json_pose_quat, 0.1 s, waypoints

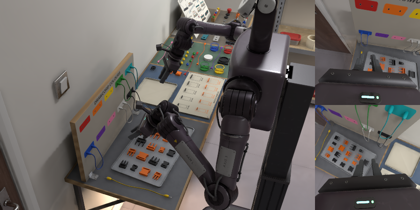R 475 -209 280, 39 21 -90, 48 -88 0, 24. L 468 172 260, 68 3 -73, 6 -100 1, 24. Base. Camera 13 1159 1276, 26 -74 -63, -94 -33 0
{"right": {"position": [0.475, -0.209, 0.280], "rotation": [0.055, -0.943, -0.241, -0.221], "gripper": 0.024}, "left": {"position": [0.468, 0.172, 0.260], "rotation": [0.008, -0.930, -0.028, -0.367], "gripper": 0.024}, "base": [0.000, 0.000, 0.000]}

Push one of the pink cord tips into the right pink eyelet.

{"right": {"position": [0.475, -0.210, 0.279], "rotation": [0.055, -0.942, -0.245, -0.224]}, "left": {"position": [0.468, 0.171, 0.260], "rotation": [0.009, -0.930, -0.028, -0.367]}, "base": [0.006, -0.065, 0.000]}
